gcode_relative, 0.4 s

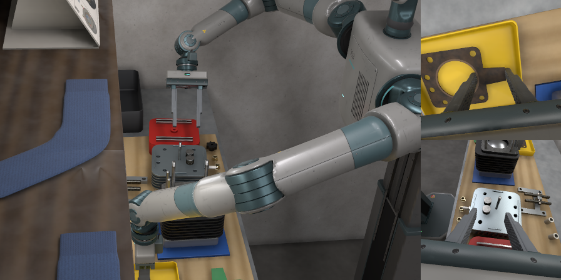R 513 -334 162, 7 71 -70, 100 -10 0, 62. L 686 199 29, 0 0 -100, -5 -100 0, 63. Base. Camera 796 1455 1394, -16 -80 -58, -99 15 6

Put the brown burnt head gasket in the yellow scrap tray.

T2 G91 G1 X-0.2 Y0.0 Z-0.1 A0.0 B0.0 C0.0 S78.5
